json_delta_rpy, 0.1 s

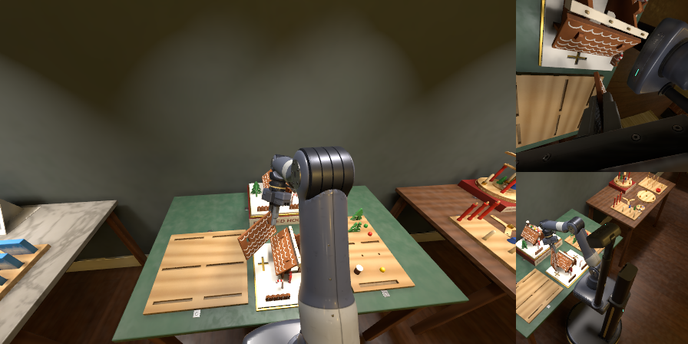R 447 44 238, -55 22 -80, -74 -58 35, 7. Base. Camera 29 144 782, 81 -9 -59, -11 -99 0

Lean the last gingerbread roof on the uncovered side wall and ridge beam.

{"arm": {"position": {"x": 3.3, "y": -27.5, "z": 0.8}, "rotation": {"roll": -1.9, "pitch": 1.9, "yaw": 4.8}, "grip": 0.00}}
